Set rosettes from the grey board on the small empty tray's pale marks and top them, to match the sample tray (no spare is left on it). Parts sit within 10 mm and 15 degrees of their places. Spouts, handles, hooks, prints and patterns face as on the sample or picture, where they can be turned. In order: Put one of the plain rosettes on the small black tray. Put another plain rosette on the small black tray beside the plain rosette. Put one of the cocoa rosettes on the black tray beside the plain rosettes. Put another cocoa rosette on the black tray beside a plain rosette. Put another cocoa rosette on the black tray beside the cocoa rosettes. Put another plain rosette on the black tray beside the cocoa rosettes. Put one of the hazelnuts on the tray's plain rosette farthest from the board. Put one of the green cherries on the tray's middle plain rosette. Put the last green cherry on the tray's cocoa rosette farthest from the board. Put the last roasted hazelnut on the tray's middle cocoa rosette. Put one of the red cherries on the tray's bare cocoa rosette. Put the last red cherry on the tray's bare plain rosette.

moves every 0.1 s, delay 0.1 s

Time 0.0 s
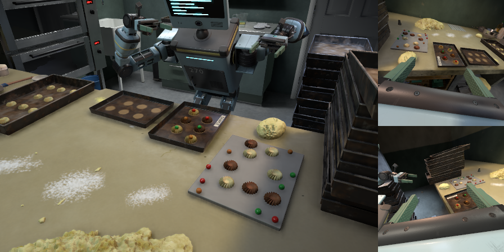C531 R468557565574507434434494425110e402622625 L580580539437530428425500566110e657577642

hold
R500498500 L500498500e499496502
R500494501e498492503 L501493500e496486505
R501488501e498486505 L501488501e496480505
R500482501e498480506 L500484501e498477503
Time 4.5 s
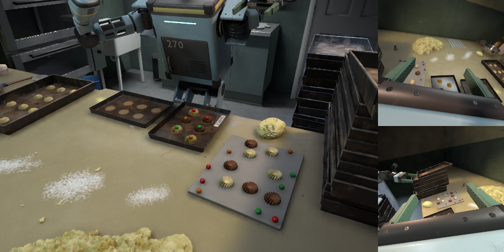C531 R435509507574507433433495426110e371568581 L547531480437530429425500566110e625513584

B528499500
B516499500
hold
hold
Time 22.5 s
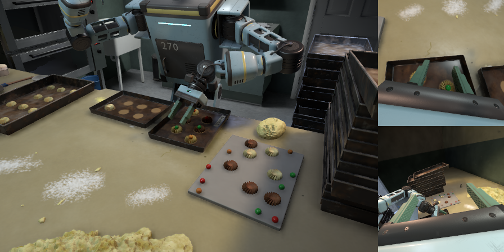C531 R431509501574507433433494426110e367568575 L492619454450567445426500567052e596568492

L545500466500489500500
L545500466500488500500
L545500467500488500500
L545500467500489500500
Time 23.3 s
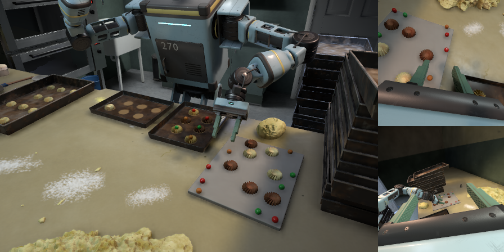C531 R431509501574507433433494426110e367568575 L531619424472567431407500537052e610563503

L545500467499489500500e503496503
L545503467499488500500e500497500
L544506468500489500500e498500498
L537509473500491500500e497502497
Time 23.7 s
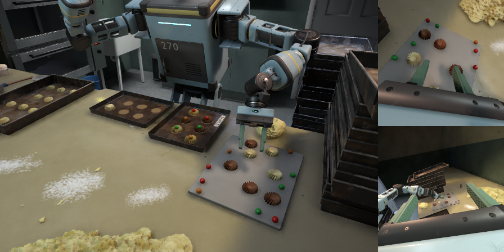C531 R431508501574507433433494426110e367568575 L551620409484567427402500521052e610562503

L529509479500492500500
L520508485500495499500
L512506491500497499500
hold
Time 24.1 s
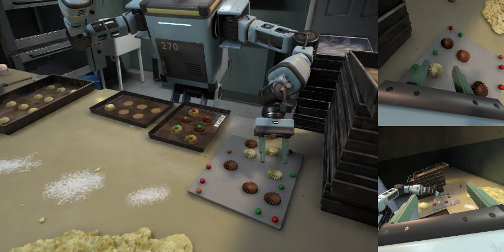C531 R431509501574507433433494426110e367568575 L562623400492567426401500511052e608563502

L501500499
hold
L500500500
L500501500
L500507499
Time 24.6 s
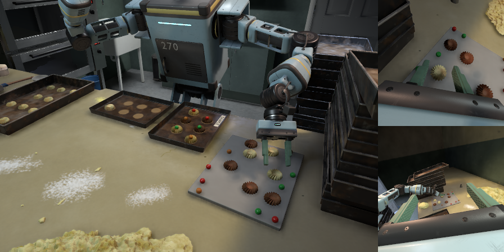C531 R431509501574507433433494426110e367568575 L563624400492567426401500510052e608564501

L499513498
L499516498
L499516498500500501497
L500512499
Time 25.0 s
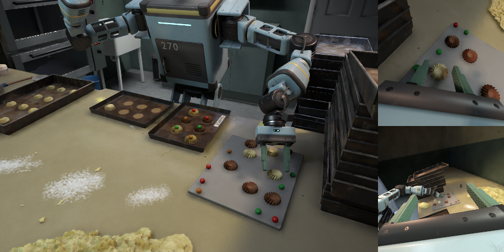C531 R431509501574507433433494426110e367568575 L563630399492567426401500510049e606566500

L500507500499499500497
L500503500
L499501500500500500497
L500500500
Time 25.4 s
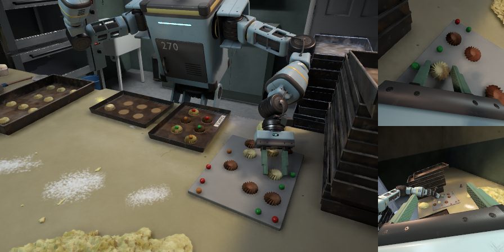C531 R431509501574507433433494426110e367568575 L563632399493566426400500510043e606567500

L500500500500500500497
hold
hold
L500500500500500500497
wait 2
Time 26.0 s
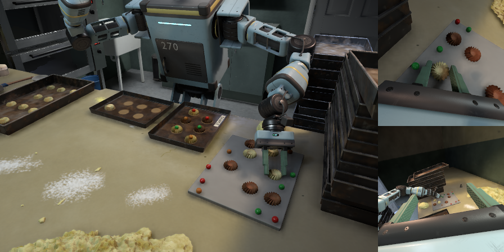C531 R431509501574507433433494426110e367568575 L563632399493566426400500510039e606567500

L500499500
L500494500500500500497
L498487502500501500496
L493481507500503500508
L485477514500505500500
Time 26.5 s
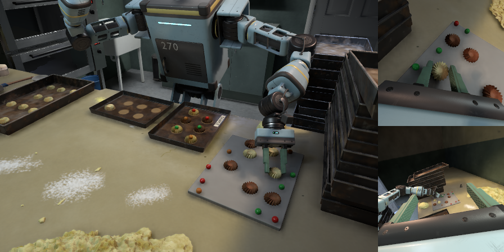C531 R431509501574507433433494426110e367568575 L562629400492567426401500511036e608565501

L473478524500508500508
L464483533500511500500
L460489537500512500500
L459495538501512500500
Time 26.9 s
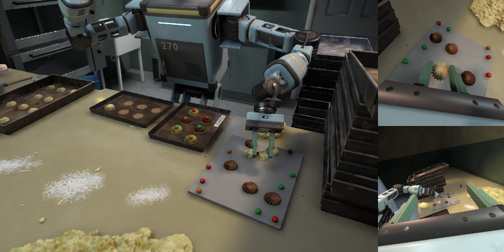C531 R431509501574507433433494426110e367568575 L550620412482566427403500524036e612562505

L458499539501513500500
L458500539500514500500
L459501539500513500500e497500497
L458501539500513500500e496500495
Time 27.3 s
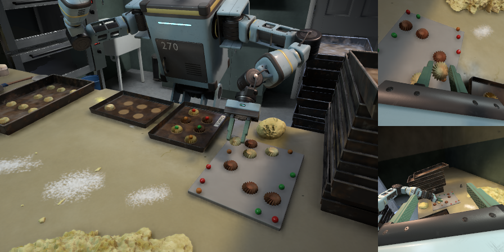C531 R431509501574507433433494426110e367568575 L531619429468567432410500543035e612562505

L458500539500513500500e493502493
L458500539501513500500
L458500538500513500500
L458501539500513500500
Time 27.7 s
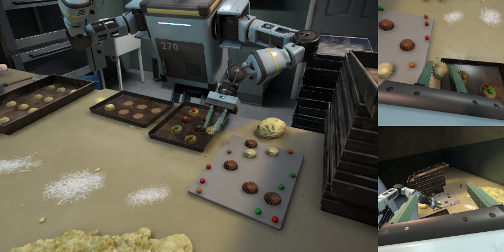C531 R431508501574507433433494426110e367568575 L513619447456567440420500559035e608564501

L458500539500513500500
L458500539500513500500
L458500539500513500500
L459500539501513500500
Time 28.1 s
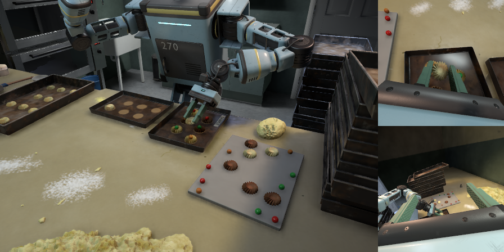C531 R431509501574507433433494426110e367568575 L495619464445567450433500574035e599569495

L459500539501513500500e471508482
L458501540500513500500e466508481
L458500540500513500500
L459500539500513500500
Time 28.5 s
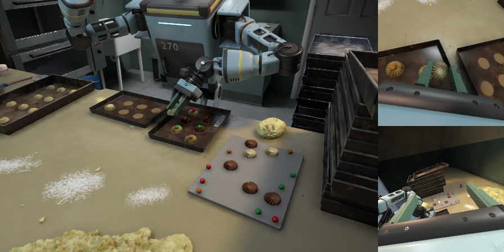C531 R431509501574507433433494426110e367568575 L477619482436567462449500586035e585573487

L459500539500513500500
L459500539500513500500
L459500540500513500500
L459500540500513500500
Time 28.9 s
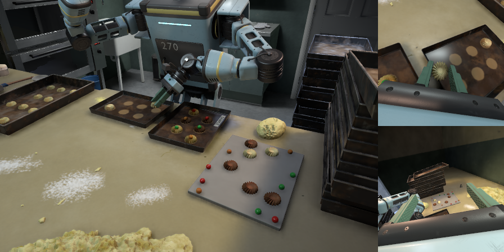C531 R431509501574507433433494426110e367568575 L459619499430567475467500594035e565577482

L459500540500513500500
L459501539500513500500
L459504539500513500500
L462507537500512500500
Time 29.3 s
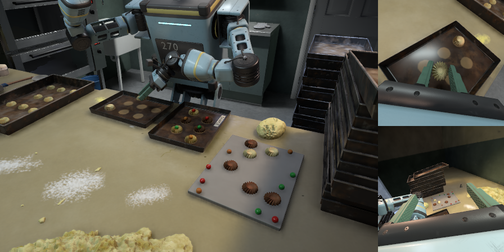C531 R431509501574507433433494426110e367568575 L441620517427567489486501599035e543579482

L469510530500510500500
L477510523501508500500
L485508515501505500500
L491506510500503501500
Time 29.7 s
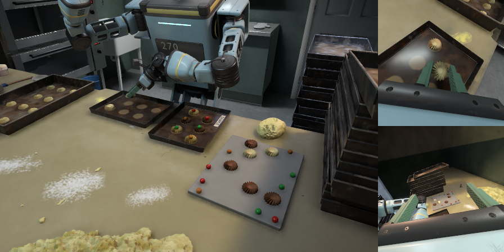C531 R431509501574507433433494426110e367568575 L428623530426567500500500600035e531582484

hold
hold
hold
hold
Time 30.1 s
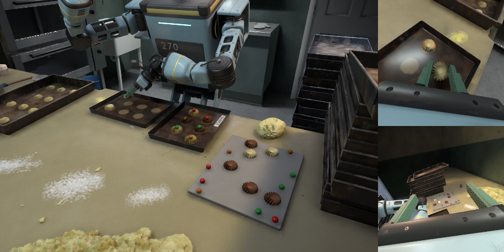C531 R431509501574507433433494426110e367568575 L427625531426567501502500600035e530582485

L496508503500500499500
L493515505
L494518504
L497517503
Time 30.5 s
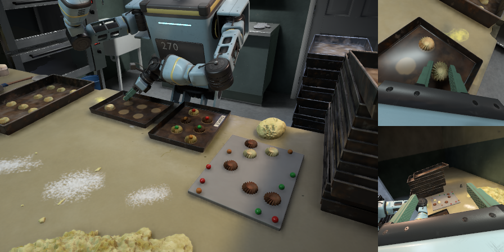C531 R431509501574507433433494426110e367568575 L425630533426567501502500600035e528586487

L499513502
L500508500500500500517
L500504500
hold
